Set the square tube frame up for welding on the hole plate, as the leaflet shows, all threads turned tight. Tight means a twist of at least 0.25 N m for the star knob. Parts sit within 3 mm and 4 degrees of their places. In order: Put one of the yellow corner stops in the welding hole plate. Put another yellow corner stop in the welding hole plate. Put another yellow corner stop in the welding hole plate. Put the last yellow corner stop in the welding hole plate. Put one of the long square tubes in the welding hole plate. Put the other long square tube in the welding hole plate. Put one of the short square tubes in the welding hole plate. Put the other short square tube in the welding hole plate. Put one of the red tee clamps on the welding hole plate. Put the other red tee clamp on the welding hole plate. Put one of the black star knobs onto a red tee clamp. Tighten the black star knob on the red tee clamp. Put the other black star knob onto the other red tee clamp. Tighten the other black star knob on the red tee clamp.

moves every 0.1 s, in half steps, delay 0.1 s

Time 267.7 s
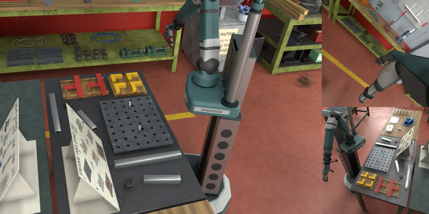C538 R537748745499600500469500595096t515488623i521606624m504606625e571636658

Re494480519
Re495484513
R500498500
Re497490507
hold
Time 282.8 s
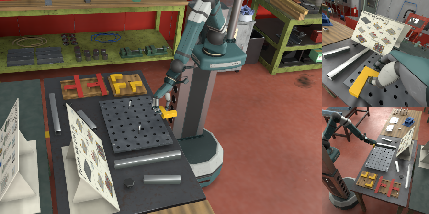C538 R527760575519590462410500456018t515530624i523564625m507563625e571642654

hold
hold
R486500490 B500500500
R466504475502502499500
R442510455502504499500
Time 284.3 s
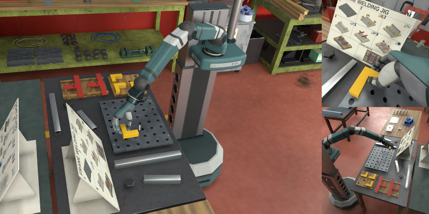C538 R478772545517592464406505467018t515530624i523564625m507564625e547684636

R469546487
R485538496
R494524499
R500508500
R501500502500500500500
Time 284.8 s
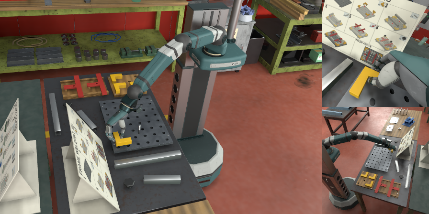C538 R474781543517592464406504467018t515530624i523563625m507564625e545695634

hold
hold
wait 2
R502494499
hold
hold
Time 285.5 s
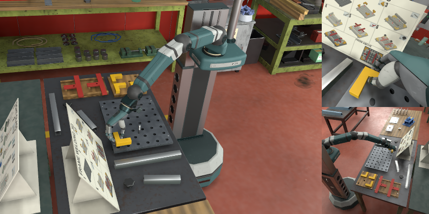C538 R474781543517592464406504467018t515530624i523563625m507564625e545695635

hold
R501502502498502497500
R501508502498504497500
R503512501498504497500
R502512499
R502512499
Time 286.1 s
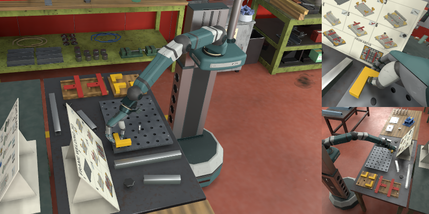C538 R474784543517591462405506470018t515530624i523564625m507564625e545697634

R503512501
R501510502
hold
hold
R502504499t504521493i499492498m499489496
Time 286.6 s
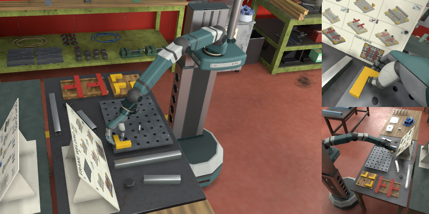C538 R474786543517591462405505470018t515530624i523563625m507564625e544699634

Rt501507498i500497499m500496499
Rt500499500i500501500m500501500
Rt500497500i500503500m500503500
Rt500496500i500506500m500506500
R503502501t500491500i500511500m500511500
Ri500507500m500511500
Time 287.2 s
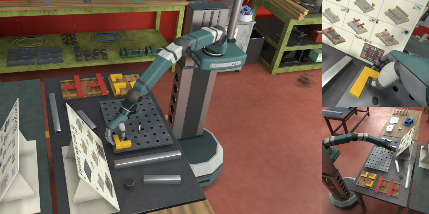C538 R474786543517591462405505470029t514525624i523569625m507568625e544699634

Rt501495500m499510500
Rt501499500m499507500
Rm499505501
hold
Rm500497501
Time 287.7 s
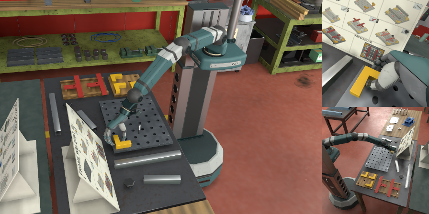C538 R474786543517591462405506470041t515520624i523573625m506579625e544699634

Rm501495500
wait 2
Rm500498500
Rm500497500
R500500500
hold
R500502500
Rm499497499
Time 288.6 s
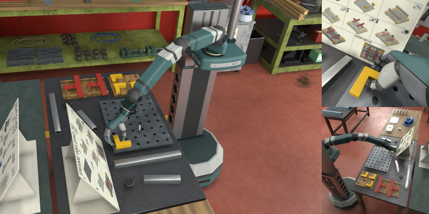C538 R474786543517591462405505470039t515520624i523573625m507574626e544699634

hold
hold
R501484502t500497500i500503500m500501499
R499468503500500500500
R496460512498500504500m500501499
R490468524497500507500m500502500
